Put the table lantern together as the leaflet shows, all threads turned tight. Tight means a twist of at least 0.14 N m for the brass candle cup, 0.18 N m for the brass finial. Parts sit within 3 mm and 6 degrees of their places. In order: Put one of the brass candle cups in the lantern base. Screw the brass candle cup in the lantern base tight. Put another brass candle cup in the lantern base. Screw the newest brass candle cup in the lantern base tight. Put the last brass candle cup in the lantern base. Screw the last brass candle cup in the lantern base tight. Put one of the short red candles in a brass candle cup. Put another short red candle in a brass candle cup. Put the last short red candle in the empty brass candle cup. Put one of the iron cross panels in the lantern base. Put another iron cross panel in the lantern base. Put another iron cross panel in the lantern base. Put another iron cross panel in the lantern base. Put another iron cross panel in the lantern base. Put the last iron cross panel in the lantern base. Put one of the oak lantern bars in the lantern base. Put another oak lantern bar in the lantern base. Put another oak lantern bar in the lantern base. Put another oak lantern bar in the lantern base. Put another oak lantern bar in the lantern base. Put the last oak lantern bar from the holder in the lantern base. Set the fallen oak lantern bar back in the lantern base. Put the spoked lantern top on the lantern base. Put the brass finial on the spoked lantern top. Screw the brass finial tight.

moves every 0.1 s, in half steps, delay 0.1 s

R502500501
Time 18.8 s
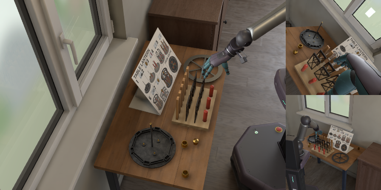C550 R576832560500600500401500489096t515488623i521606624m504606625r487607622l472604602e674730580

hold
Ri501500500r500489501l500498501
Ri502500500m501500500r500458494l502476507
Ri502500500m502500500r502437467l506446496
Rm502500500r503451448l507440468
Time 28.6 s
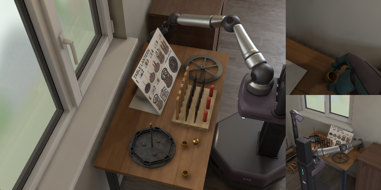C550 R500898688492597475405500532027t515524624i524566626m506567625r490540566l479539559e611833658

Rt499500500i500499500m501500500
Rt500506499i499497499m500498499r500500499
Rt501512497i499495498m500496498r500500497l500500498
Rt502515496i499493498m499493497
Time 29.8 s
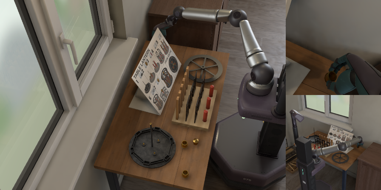C550 R508883685492597476405500532023t515526624i524563626m506564626r491540559l479539553e618824658

R530394490r499501498l500501499e527454485
R515394493
R505396498
R501396496r500502499l500501499
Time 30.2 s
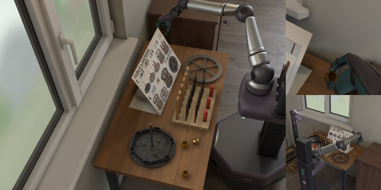C550 R513865684492597476405500532023t515526624i524563626m506565626r490541557l479540552e625814655

R501394498
R501394498
R501394498
R501398496
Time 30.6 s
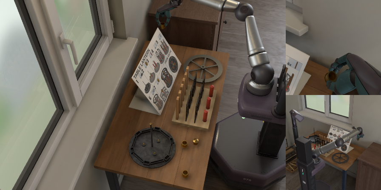C550 R513846684492597476405500532023t515526624i524563626m506565626r490542556l478541551e623808651

R503412493
R504430484e486488486
R505456465
R507476443
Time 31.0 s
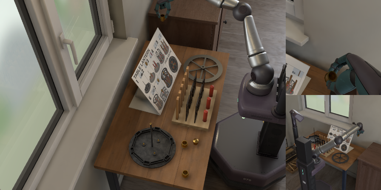C550 R513832682492597476405500532023t515526624i524563626m506565626r490542556l478541551e619805647

R511490414500498500500
R512496389
R515498371
R515498358500498500500e551444455
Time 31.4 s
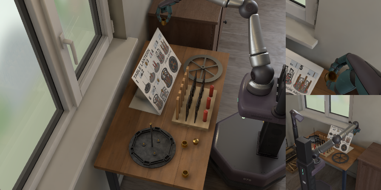C550 R514830667492597476405500531023t515526624i524563626m506565626r490542556l478541551e626798644

R515498354
R513498353500496500500
R510498354
R508500355
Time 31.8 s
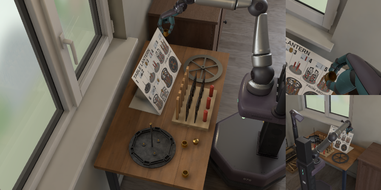C550 R517830642492597476404500530023t515526624i524563626m506565626r490542556l478541551e634788635

R506498355498498499500e513458438
R503498356e506464440
R502498355e502466439
R499498356500498500500
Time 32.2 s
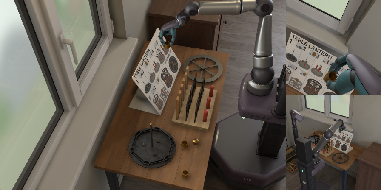C550 R517830617493597475404500529023t515526624i524563626m506565626r490542556l478541551e637780623

R495498355499496502500
R493500356
R490512357
R488530356500498500500e464486448
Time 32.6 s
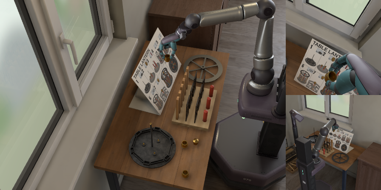C550 R516831591493597475404500527023t515526624i524563626m506565626r490542556l478541551e635774611

R486556358e451494460
R481578358500498500500e435502469
R479594359500498500500e420508469
R477600359e406516466
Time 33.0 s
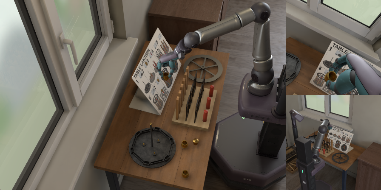C550 R513841566493597475404500526023t515526624i524563626m506565626r490542556l478541551e627773603

R475600358499498502500e395522460
R474600355499496502500e390530452
R471600356e385538441
R470602358e385548431
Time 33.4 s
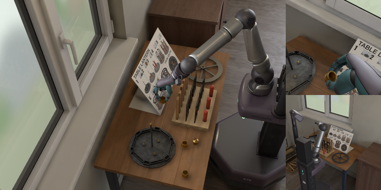C550 R508859541494597475403500525023t515526624i524563626m506565626r490542556l478541551e610776597

R471600367e392554425
R473600379499498502500t503515496m499492496r500501499l500501500
R477598402
R483594427
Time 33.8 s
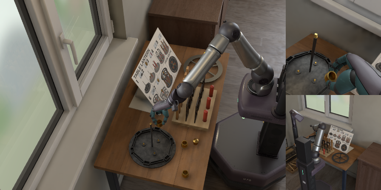C550 R502877518494597475403500523023t516526624i524563626m506564625r490543556l478542551e590785585

R491572456
R496546477
R499520491500500500500
hold
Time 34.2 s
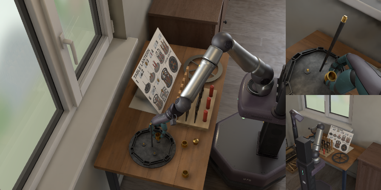C550 R500890510494597475403500523022t517526624i524563626m506564625r490543556l478542551e582793576

Rt500515496m500494498
hold
hold
hold
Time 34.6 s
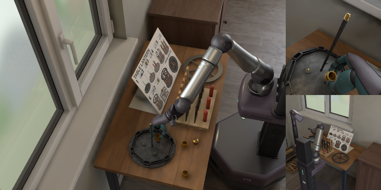C550 R500890510494597475403500523023t516526624i524563626m506564625r490543556l478542551e581793575

hold
R502498505
hold
hold
hold
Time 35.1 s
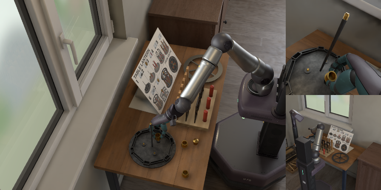C550 R500890510494597475403500523023t516526624i524563626m506564625r490543556l478542551e581793575

hold
R502502501
R504508500
R504510500
R504510500
R504506501499506502500
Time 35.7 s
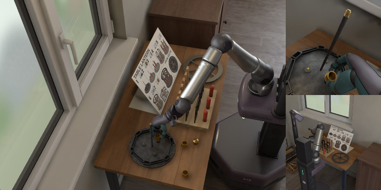C550 R501892510494597475403500523023t516526624i524563626m506564625r490543556l478542551e581794575

R506502500499514502500e498504489
R504498500500518500500
R501498498500520500500
R498498499500520500500
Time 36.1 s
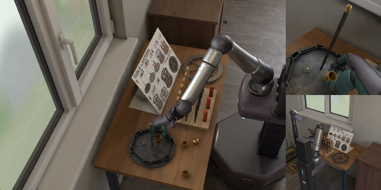C550 R501893510492597475404500529023t516526624i524563626m506564625r490543556l478542551e580794573

R499500504500520500500
R502498505500520500500
R504498506500522500500
R505500504500528500500
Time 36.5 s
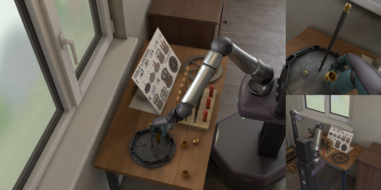C550 R501893510490597476409500540023t516526624i524563626m506564625r490543556l478542551e580795570

R504502500500536500500
R504502500500554500500
R505502498500572500500
R505502498500592500500e477550425
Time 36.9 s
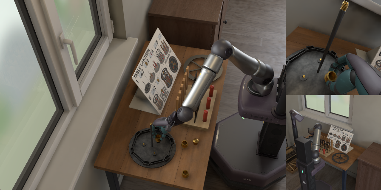C550 R501893510485597479419500559022t515526624i524563626m506564625r490543556l478542551e580796565

R505502498502602501500
R505500498502596501500
R505498498500580500500
R505496498500554500500
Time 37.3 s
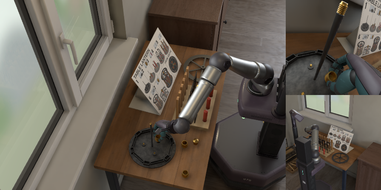C550 R501893510476597491464500593022t515526624i524562626m506564625r490543556l478542551e576805551

R504492500500530500500
R502492501500514500500
hold
R502494501
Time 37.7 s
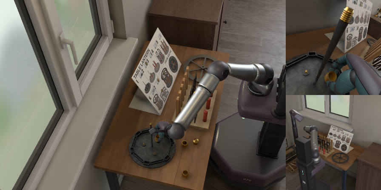C550 R501893510474597497488500599022t515526624i524563626m506564625r490543556l478542551e575811546

hold
hold
R502492501
R502490501
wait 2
Rt502508499i499496499m500497499
Rt501500500i500499500m500499500
Rt500498500i500502500m500502500
